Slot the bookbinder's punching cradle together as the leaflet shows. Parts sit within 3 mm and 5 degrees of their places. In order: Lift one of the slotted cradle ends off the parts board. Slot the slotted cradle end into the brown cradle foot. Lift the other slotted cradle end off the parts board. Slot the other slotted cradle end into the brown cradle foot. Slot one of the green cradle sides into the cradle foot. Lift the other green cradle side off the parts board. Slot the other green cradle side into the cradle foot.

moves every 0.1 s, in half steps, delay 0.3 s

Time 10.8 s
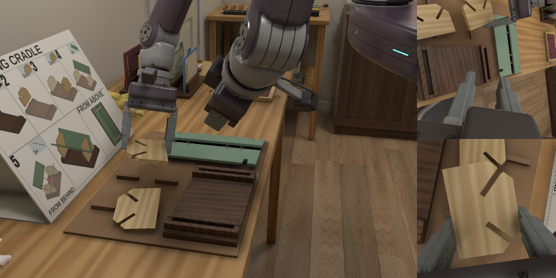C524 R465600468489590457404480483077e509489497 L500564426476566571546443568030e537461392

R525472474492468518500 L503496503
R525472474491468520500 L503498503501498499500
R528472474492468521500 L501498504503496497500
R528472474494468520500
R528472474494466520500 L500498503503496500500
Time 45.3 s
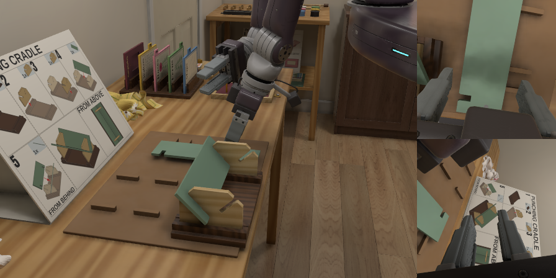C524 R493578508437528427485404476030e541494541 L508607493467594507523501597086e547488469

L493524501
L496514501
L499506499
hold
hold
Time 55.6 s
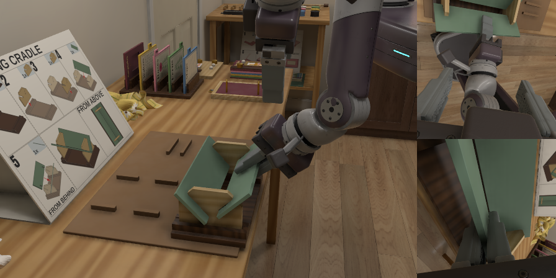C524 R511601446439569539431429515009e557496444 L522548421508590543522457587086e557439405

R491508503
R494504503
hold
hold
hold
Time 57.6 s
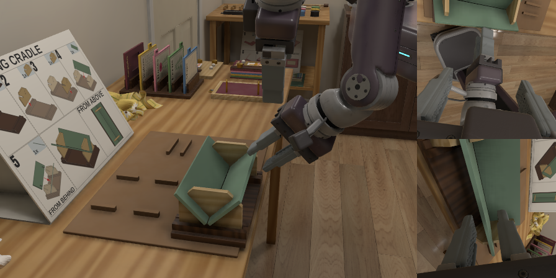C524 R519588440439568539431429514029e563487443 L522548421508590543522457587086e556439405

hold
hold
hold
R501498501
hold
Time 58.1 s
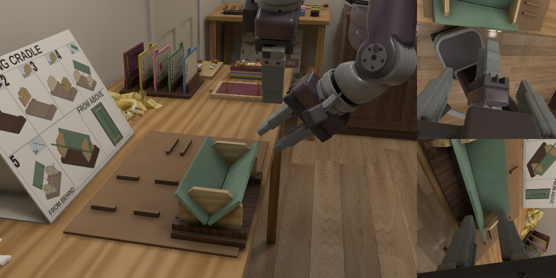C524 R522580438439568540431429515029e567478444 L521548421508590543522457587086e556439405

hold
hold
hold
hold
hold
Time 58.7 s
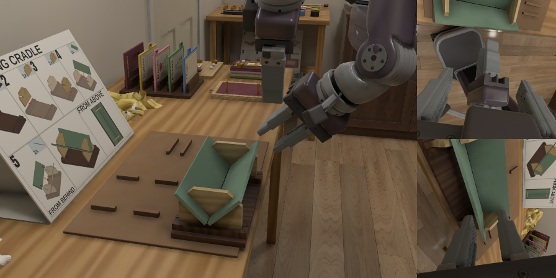C524 R522580438439568540431429515029e567478444 L521548421508590543522457587086e556439405

done
